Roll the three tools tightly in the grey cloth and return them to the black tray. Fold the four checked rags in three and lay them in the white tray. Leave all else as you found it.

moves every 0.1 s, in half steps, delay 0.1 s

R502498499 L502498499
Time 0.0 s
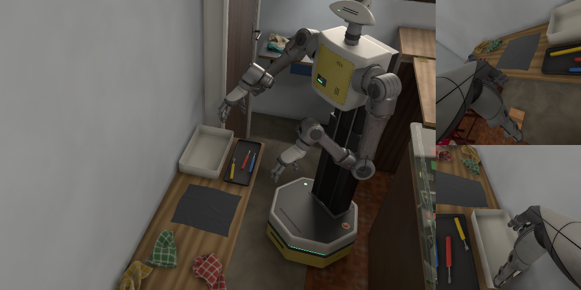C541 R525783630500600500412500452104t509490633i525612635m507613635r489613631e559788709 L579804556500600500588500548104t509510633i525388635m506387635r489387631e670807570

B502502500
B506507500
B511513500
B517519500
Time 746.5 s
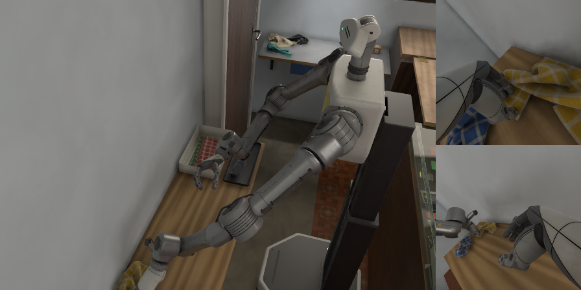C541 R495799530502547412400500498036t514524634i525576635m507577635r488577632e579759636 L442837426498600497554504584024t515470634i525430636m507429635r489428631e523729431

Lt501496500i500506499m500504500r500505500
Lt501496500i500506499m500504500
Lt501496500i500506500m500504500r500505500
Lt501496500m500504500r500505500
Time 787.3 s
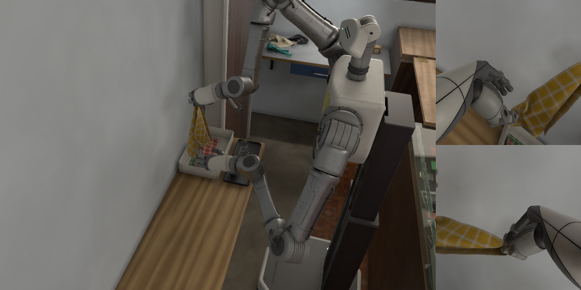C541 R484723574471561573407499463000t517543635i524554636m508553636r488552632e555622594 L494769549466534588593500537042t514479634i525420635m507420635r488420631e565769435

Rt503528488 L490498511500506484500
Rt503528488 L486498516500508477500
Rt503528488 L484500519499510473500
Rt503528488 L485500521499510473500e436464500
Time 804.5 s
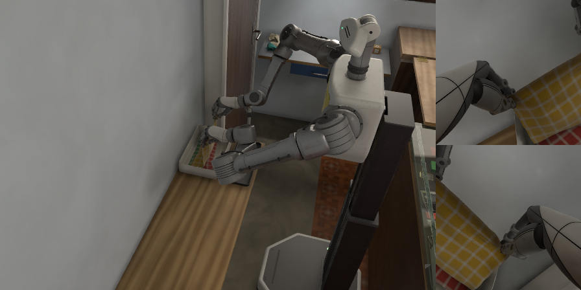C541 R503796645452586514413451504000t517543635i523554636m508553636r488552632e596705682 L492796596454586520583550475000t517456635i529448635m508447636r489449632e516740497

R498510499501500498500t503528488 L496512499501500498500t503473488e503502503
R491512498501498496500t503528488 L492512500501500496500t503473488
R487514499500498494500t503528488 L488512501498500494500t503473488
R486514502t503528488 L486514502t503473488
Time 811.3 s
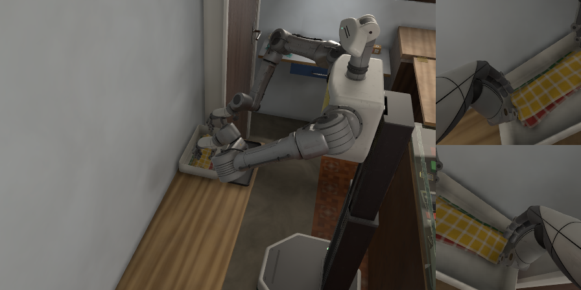C541 R504815645493600502404492529033t515526634i525576636m507576635r488576632e583708676 L491816596495599509596507472033t515474634i525425635m507424636r488424631e516740499

R501478498e496484501
L501496498
hold
L501498498t500501501i500499500r500499500
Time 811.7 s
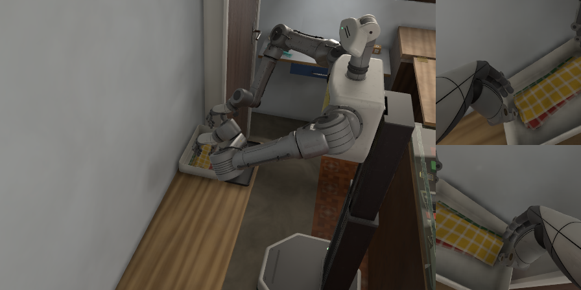C541 R504811645493600502404493529033t515526634i525576636m507576635r488576632e583703677 L491812596495600509596507472033t515474634i525425635m507424636r488424631e514737499

R501492489498498501500t500499500i500501500m500501500r500501500 L500490484499500498500m500499500r500498500
R500482475496498499500 L498480461t500501500
R498474461491498498500 L494472439497498497500i500499500
R495470452489496497500t500499500 L492468423497496495500e480476439
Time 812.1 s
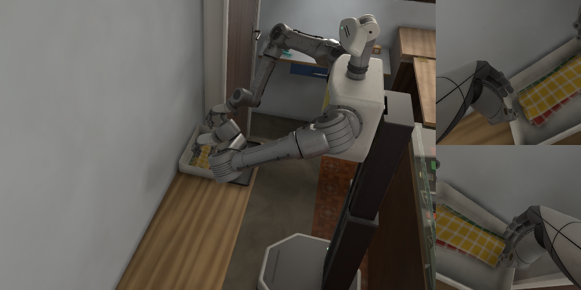C541 R504809641493600500404494528034t514525634i525576636m507576635r488577632e583702677 L490809591496600508596506472035t514475634i525424635m507423636r488423631e513736495

R496468445487496497500 L493466411497494495500e479468429
R495468443487496497500 L493464405495494495500e482466422
R497472441485496500500 L493468403495494495500e487468421
R497476441485496500500 L493474403495494495500e495470419
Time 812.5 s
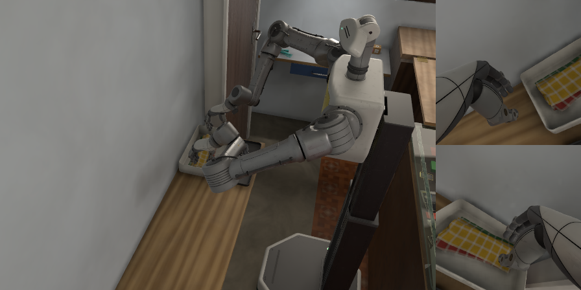C541 R503803629495599490403498525035t514525634i525576636m507576635r488577632e580698676 L488802572499600505597502476036t514475634i525423635m507423636r488422631e508730478

R497482443486496502500 L493480405497494497500e502474421
R497486443486496502500 L494486406498494499500e507478424
R500490444486496502500 L494490408498494499500e510480427
R498490445485496504500 L494490408498492499500e512478429
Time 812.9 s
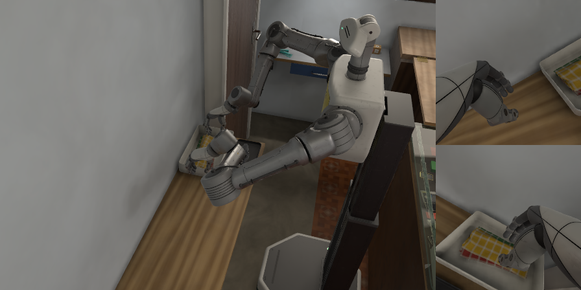C541 R501799615495597478402500522035t514525634i525576636m507576635r488577632e578700675 L486798549500600503598500481036t514475634i525423635m507423636r488422631e509723456

R497492443485494504500 L496492406498492501500e518478427
R497492443485494504500 L496492406498492501500e521476430
R497492443485496504500 L496492406498490499500e523474432
R497492441483496505500 L495492404498490499500e527472431
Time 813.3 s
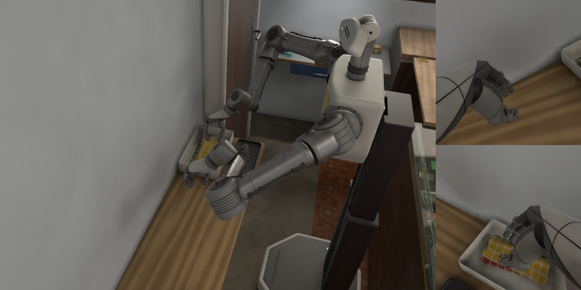C541 R500797602493594466402500518035t514525634i525576636m507576635r488577632e577705673 L485796528500600502599500488036t514475634i525423635m507423636r488422631e514718439

R499494442482496503500 L496492406498490501500e530470432
R499494442482496503500 L497494403498490501500e534470433
R497496441482496503500 L498494405498490501500e535468437
R497496443482494503500 L495494404498490501500e538466440
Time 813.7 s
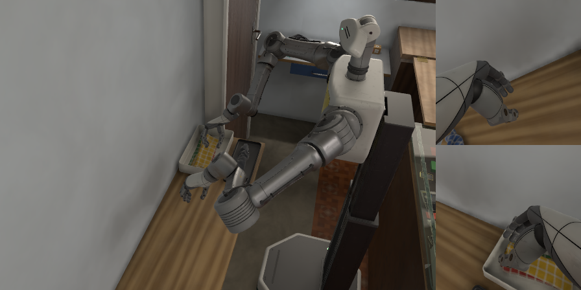C541 R499796590493589456401500516035t514525634i525576636m507576635r488577632e576710671 L483795509500600501600500494036t514475634i525423635m507423636r488422631e519713427

R499496442482494503500 L496494406498490499500e539466444
R497496443483496505500 L498496405499490498500e540462448
R498498445482496503500 L498496407500490500500
R498496445482496503500 L496496408498490501500
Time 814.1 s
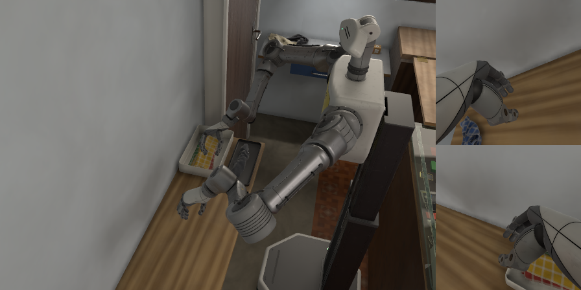C541 R498796577493583444401500512035t514525634i525576636m507576635r488577632e575718668 L482794489500600500600500502036t514475634i525423635m507423636r488422631e529704413

R498498445484496502500 L497496410498490501500
R500500446484496502500e495540474 L497498412500490500500
R499500449484496502500 L497500410500490500500
R498502447484496502500 L498500407500490500500
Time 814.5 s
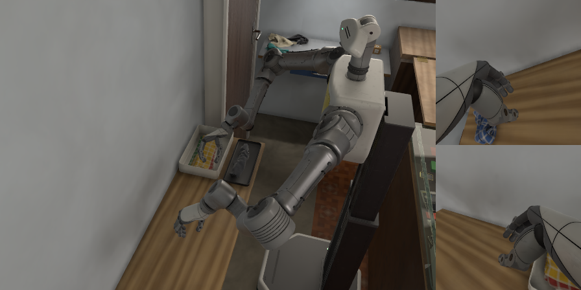C541 R497795564495575434400500508035t514525634i525576636m507576635r488577632e574727663 L481794469500600500600500509036t514475634i525423635m507423636r488422631e538697404

R499502442484496502500 L499502403500490500500e533466475
R499502440482496501500 L498506399498488501500
R499504440482496501500 L498508397498488501500
R498504438484496502500 L497510395500488500500
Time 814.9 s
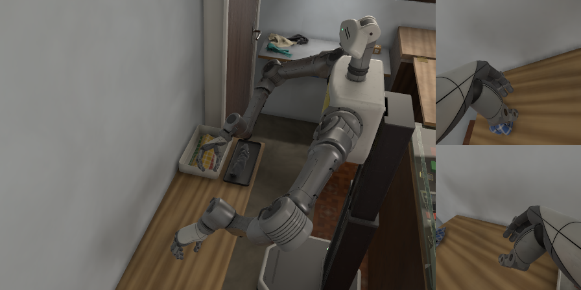C541 R496796551497566425400500505035t514525634i525576636m507576635r488577632e574738656 L480796447500600500598500517036t514475634i525423635m507423636r488422631e547690398

R498506438484496502500 L498512397501488502500
R499506440484496500500 L498514399501488502500
R500506444484496500500 L500512407500490500500
R499506449486498502500 L500512413498490501500
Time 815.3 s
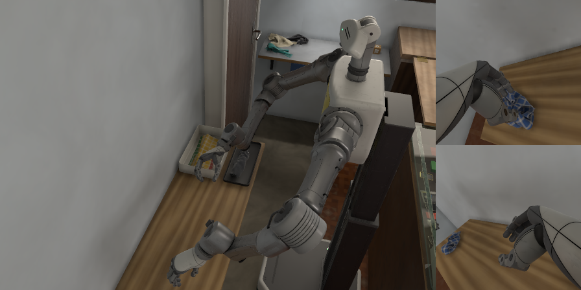C541 R495797537500557418400500501035t514525634i525576636m507576635r488577632e575749646 L478799424500600501597500526036t514475634i525423635m507423636r488422631e554686394

R499506457488498501500 L499510424498492501500e502502499
R500504463490498501500 L499510434500492500500e498500501
R500502469492498500500 L500508446500494500500e500504500
R502502477494498500500 L502506460498496501500e505510497
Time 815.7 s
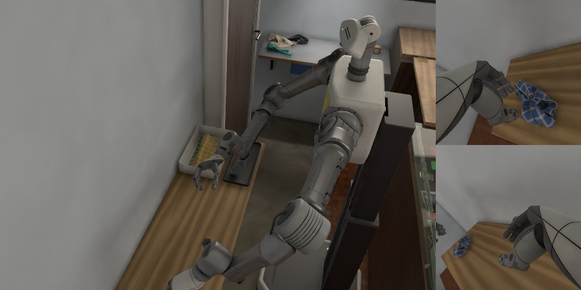C541 R495798527501550413400500498035t514525634i525576636m507576635r488577632e576757636 L477802408501600500595499532036t514475634i525423635m507423636r488422631e556685393

R503500487 L503502479499496502500e500506500
R501498498498500501500 L504498493e498502501
hold
hold
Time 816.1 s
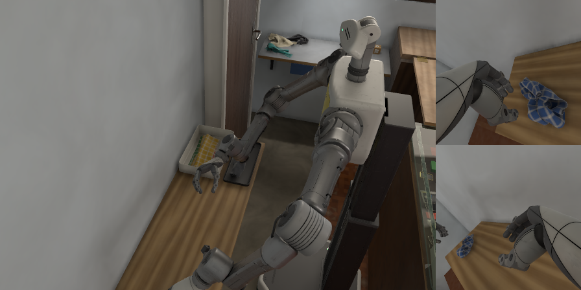C541 R494798524502547412400500498035t514525634i525576636m507576635r488577632e576760633 L477803403500600500594500534036t514475634i525423635m507423636r488422631e556686393

hold
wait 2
R505498503 L503498505
hold
hold
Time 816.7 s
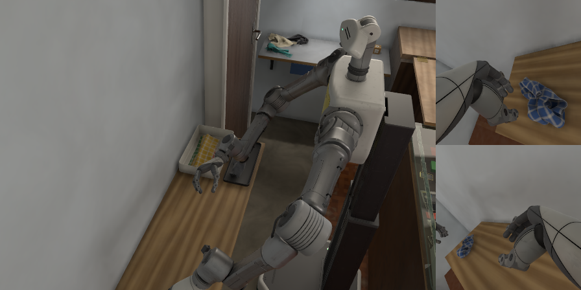C541 R495799524502547412400500498035t514525634i525576636m507576635r488577632e577760633 L477803403500600500594500534036t514475634i525423635m507423636r488422631e557686393

hold
L499498502500492500500
L493498504500482500500
L489500507500476500500
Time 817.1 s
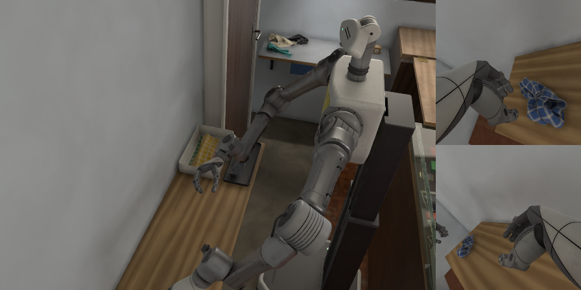C541 R495799524502547412400500498035t514525634i525576636m507576635r488577632e577760633 L477803404500600500593500538036t514475634i525423635m507423636r488422631e555686393

L490502509500472500500
L490504509498470501500
L488506509498468501500
R502498501 L486506508498466501500
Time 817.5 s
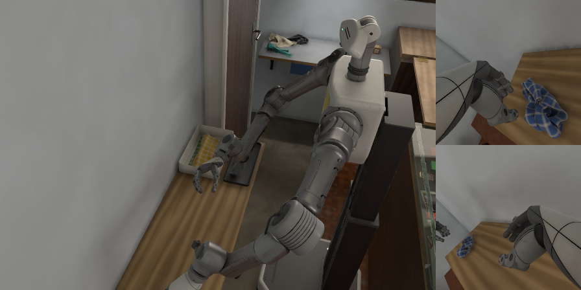C541 R495799524502547412400500498035t514525634i525576636m507576635r488577632e577760633 L474804405500600501584500554036t514475634i525423635m507423636r488422631e552689395

L486508510498466499500
L486510510499464498500
L486512510500462500500
L484512510498464501500
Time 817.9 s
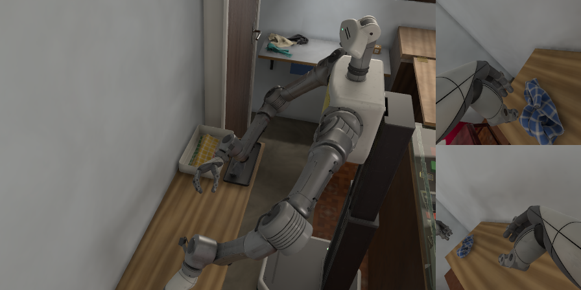C541 R495799524502547412400500498035t514525634i525576636m507576635r488577632e577760633 L471806407501600501567499574036t514475634i525423635m507423636r488422631e547694398

L486512510498464501500
L487512507498464501500e464530528
L488514509498466501500e464528530
L488516509498470501500
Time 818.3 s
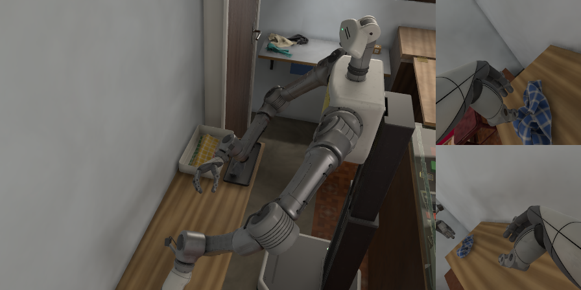C541 R495799524502547412400500498035t514525634i525576636m507576635r488577632e577760633 L467810409500600501544499590036t514475634i525423635m507423636r488422631e540700403

L490516509498472501500
L493516506498474499500
L495518505500478500500
L495524505500480500500
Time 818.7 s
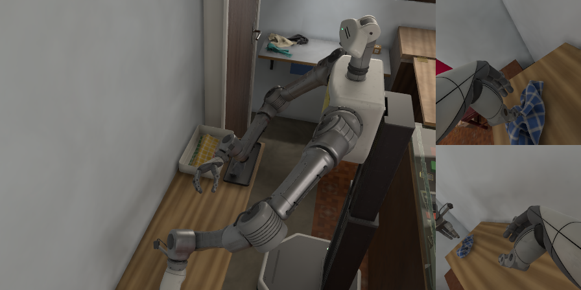C541 R495799524502547412400500498035t514525634i525576636m507576635r488577632e577760633 L464814410500600500521500598036t514475634i525423635m507423636r488422631e534707409

L497532505498482501500
L500538506498484501500
L499542504500484500500
L501536504500488500500
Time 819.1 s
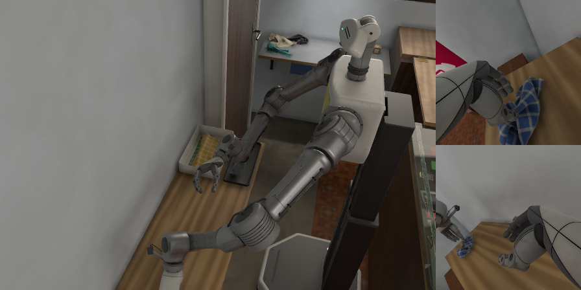C541 R495799524502547412400500498035t514525634i525576636m507576635r488577632e577760633 L463821411500600500509500600036t514475634i525423635m507423636r488422631e531714414

L501526504498492501500
L502512501e490514517
hold
hold
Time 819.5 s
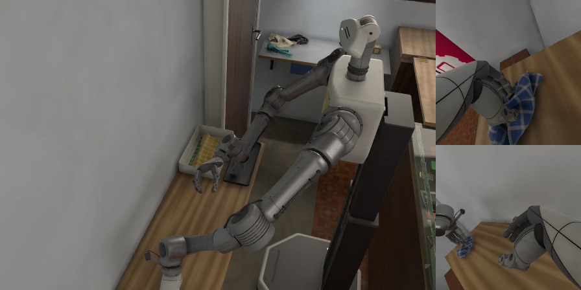C541 R495799524502547412400500498035t514525634i525576636m507576635r488577632e577760633 L463828411501600500503500600036t514475634i525423635m507423636r488422631e529719418

hold
Lt500498500i500502500m500503500r500501500
Lt501495500i500505500m500506500r500504500
Li500505500r500504500
Lt501496500i500505500m500506500r500504500
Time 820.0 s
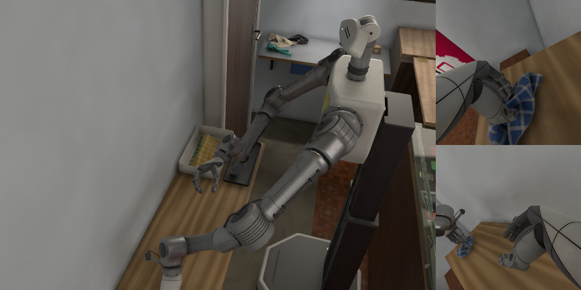C541 R495799524502547412400500498035t514525634i525576636m507576635r488577632e577760633 L463828411500600500503500600031t515473634i525425635m507426636r488424631e529719418

Lt501497500i500505500m500506500r500504500
Lt501497500i500505500m500506499r500504500
Lt501497500i500505500m500506499r500504500
Lt501497500i500505500m500505500r500504500
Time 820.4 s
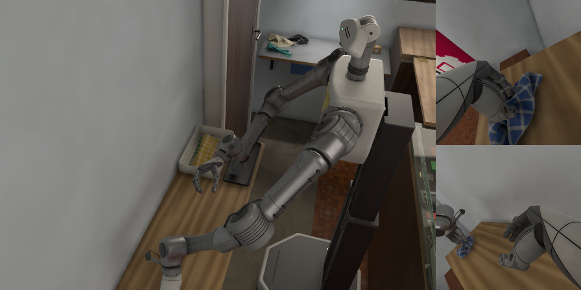C541 R495799524502547412400500498035t514525634i525576636m507576635r488577632e577760633 L463828411500600500503500600019t515468634i525432636m507434636r488429631e529719418

Lt501496500i500505500m500504500r500504500
Li500506500m500505500r500504500
Lt501496500i500506500m500505500r500504500
Lt501496500i500506500m500505500r500505500
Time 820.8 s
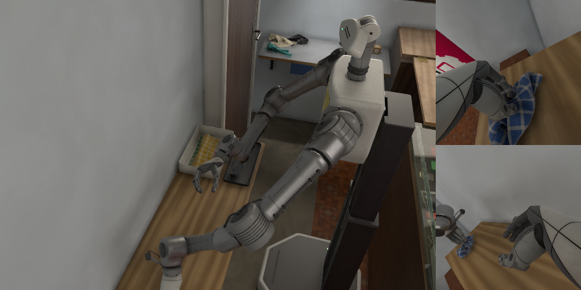C541 R495799524502547412400500498035t514525634i525576636m507576635r488577632e577760633 L463828411500600500503500600009t516464634i525438636m507440635r489435631e529719418

Li500506499m500505500r500505500
Lt501496500i500506499m500505500r500505500
Lt501496500i500505499m500505500r500505500
Lt501495500r500505500
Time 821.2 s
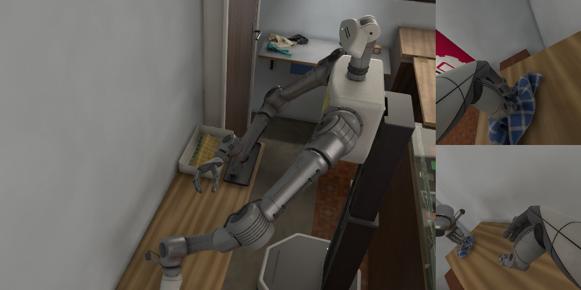C541 R495799524502547412400500498035t514525634i525576636m507576635r488577632e577760633 L463828411500600500503500600001t516462634i525445636m507445636r489441631e529719418

Lt501493498i499504499m499504498r500506500
Lt502483494i497509496m499507496r500505500
Lt503475490i496513494m499510494
Lt503473490i496514494
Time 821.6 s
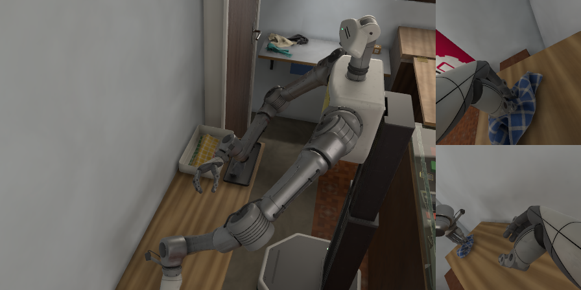C541 R495799524502547412400500498035t514525634i525576636m507576635r488577632e577760633 L463828411500600500503500600000t516462635i525447635m506446637r488447631e529719418

Lt503475490
Lt503475490
Lt503475490
Lt503475490
Lt503475490
L502494501t503475490
L503482505500504500500t503475490
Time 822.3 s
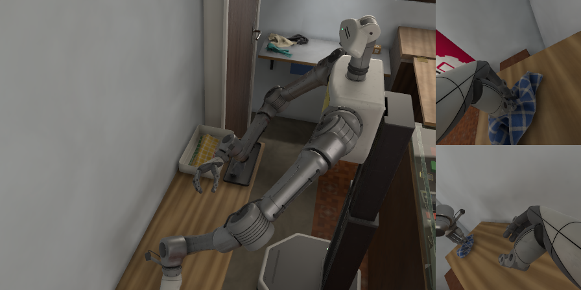C541 R495799524502547412400500498035t514525634i525576636m507576635r488577632e577760633 L463828411500600500503500600000t517460635i525447635m507447636r489449631e529719418

L504468507500508500500t503475490
L505454511500510500500t503475490
L506444513500512500500t503475490
L506442513500512500500t503475490
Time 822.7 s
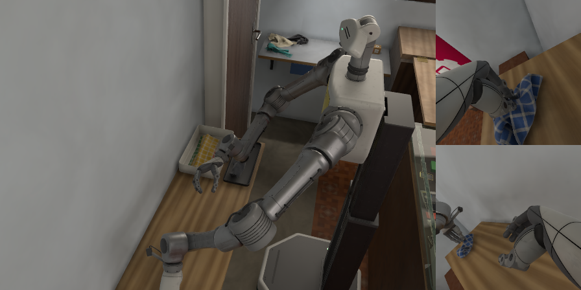C541 R495799524502547412400500498035t514525634i525576636m507576635r488577632e577760633 L463822413500600500508500600000t517460635i525447635m507447636r489449631e530714415

L504446514500512500500t503475490
L503456512502510499500t503475490e503468489
L504468507502508499500t503475490e500476494
L503482503t503475490
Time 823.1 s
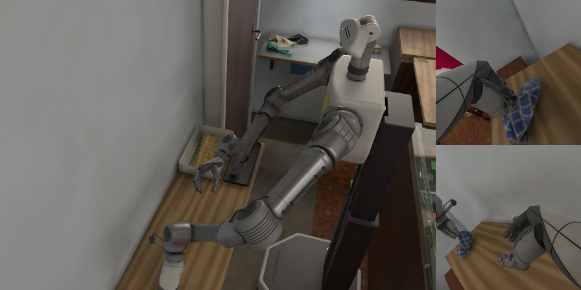C541 R495799524502547412400500498035t514525634i525576636m507576635r488577632e577760633 L464811415500600500516500599000t517460635i525447635m507447636r489449631e533706410

Lt503475490
Lt503475490
Lt503475490
Lt503475490
L503488503500502500500t503475490
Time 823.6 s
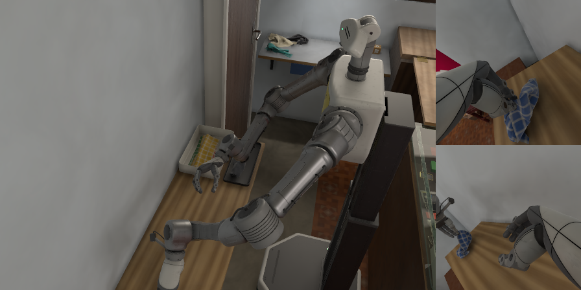C541 R495799524502547412400500498035t514525634i525576636m507576635r488577632e577760633 L464809415500600500518500598000t517460635i525447635m507447636r489449631e533704409

L503474505500508500500t503475490
L503458510500512500500t503475490
L504446515500516500500t503475490
L505438519500520500500t503475490
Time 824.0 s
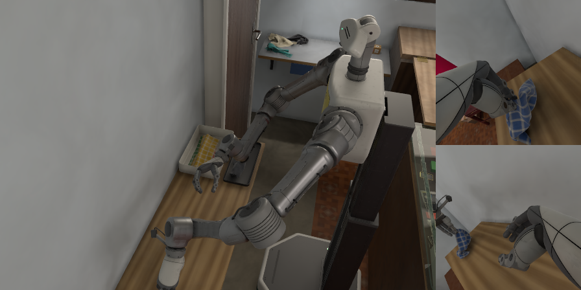C541 R495799524502547412400500498035t514525634i525576636m507576635r488577632e577760633 L464804416501600500523500597000t517460635i525447635m507447636r489449631e534701408

L504432524500524500500t503475490
L505428528500524500500t503475490
L506426530500526500500t503475490
L504426532500526500500t503475490e513454493
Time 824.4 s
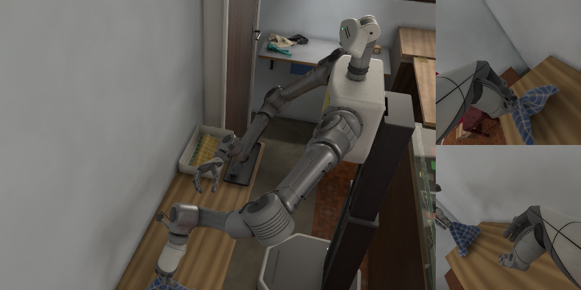C541 R495799524502547412400500498035t514525634i525576636m507576635r488577632e577760633 L465790421500600500539500592000t517460635i525447635m507447636r489449631e538691403

L505428534500526500500t503475490
L506432538502526499500t503475490
L507436542502526499500t503475490
L507434550500526500500t503475490
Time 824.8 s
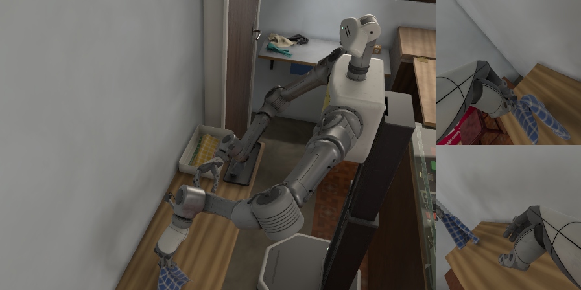C541 R495799524502547412400500498035t514525634i525576636m507576635r488577632e577759632 L465775428500600500557500582000t517460635i525447635m507447636r489449631e543682401

L507432558500526500500t503475490
L507434566502528499500t503475490
L508438570501528498500t503475490
L511444572499528498500t503475490
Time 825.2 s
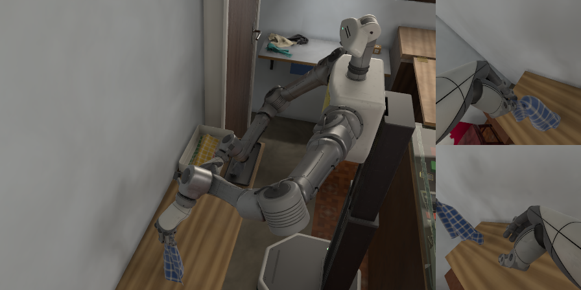C541 R495799524502547412400500498035t514525634i525576636m507576635r488577632e577759632 L466761441500600500573500569000t517460635i525447635m507447636r489449631e545676400

L511450572500528500500t503475490
L511460574500528500500t503475490
L512466576502528499500t503475490
L515472579502528499500t503475490e477498516
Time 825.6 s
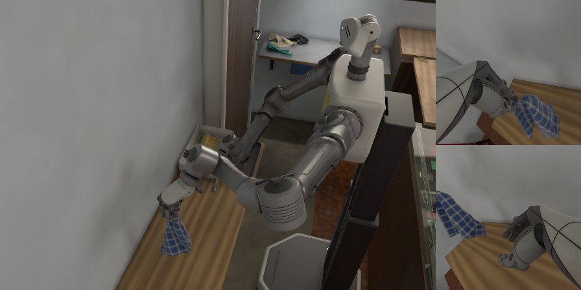C541 R495799524502547412400500498035t514525634i525576636m507576635r488577632e577759632 L468750456500600499585501552000t517460635i525447635m507447636r489449631e543674401

L516474583500528500500t503475490e470502520
L516478585500528500500t503475490e467506523
L515480581502526499500t503475490
L513484567502520499500t503475490
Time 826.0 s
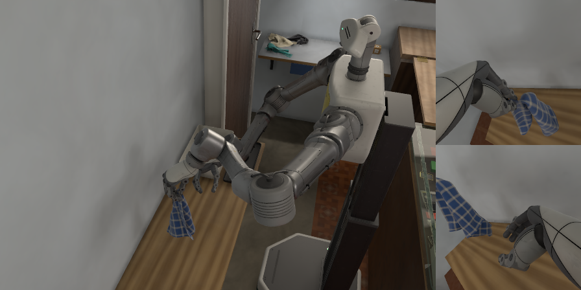C541 R495799524502547412400500498035t514525634i525576636m507576635r488577632e577759633 L471745474500600499595500532000t517460635i525447635m507447636r489449631e538674405

L511488551500516500500t503475490
L509492533500510500500t503475490
L506496515502504499500t503475490
L503498505t503475490
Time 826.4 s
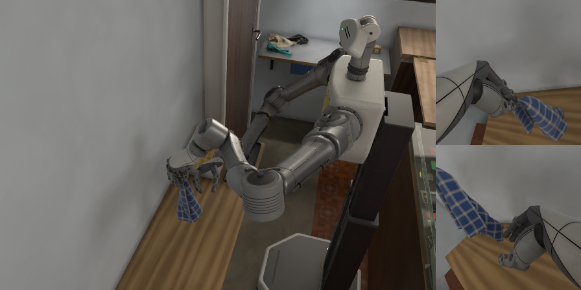C541 R495799524502547412400500498035t514525634i525576636m507576635r488577632e577760633 L473743485500600499598500521000t517460635i525447635m507447636r489449631e533676409

Lt503475490
Lt503475490
Lt503475490
Lt503475490
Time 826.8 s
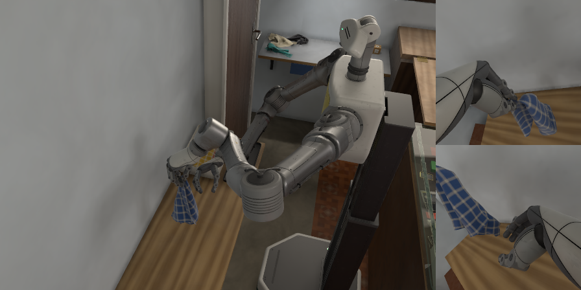C541 R495799524502547412400500498035t514525634i525576636m507576635r488577632e577760633 L473743486500600500598500520000t517460635i525447635m507447636r489449631e533676409

Lt503475490
Lt503475490
Lt503475490
Lt503475490
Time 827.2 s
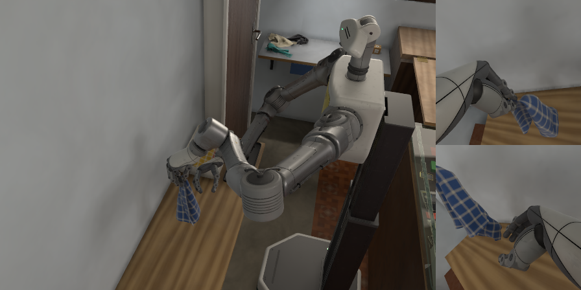C541 R495799524502547412400500498035t514525634i525576636m507576635r488577632e577760633 L473743486500600500598500520000t517460635i525447635m507447636r489449631e533676409

Lt503475490
Lt503475490
Lt503475490
Lt503475490
